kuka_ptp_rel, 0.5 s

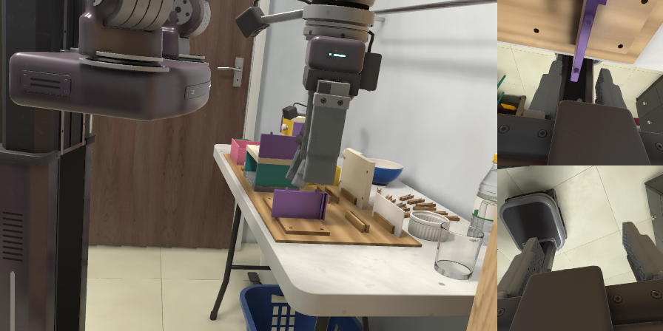R joints 38 15 25 104 0 36 -38, 344 -408 1021, 0 0 -100, 0 -100 0, 94. L joints -1 42 30 96 10 30 6, 355 165 852, -30 -9 -95, 26 -96 0, 42. Torso joints 766. Base. Camera 299 -908 1124, -5 97 -23, 99 8 11

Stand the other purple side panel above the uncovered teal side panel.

R: PTP_REL {A1 -0.03, A2 0.03, A3 -0.01, A4 -0.04, A5 -0.02, A6 0.02, A7 0.05}
L: PTP_REL {A1 0.18, A2 2.24, A3 0.39, A4 -1.60, A5 -0.17, A6 -0.91, A7 -0.57}
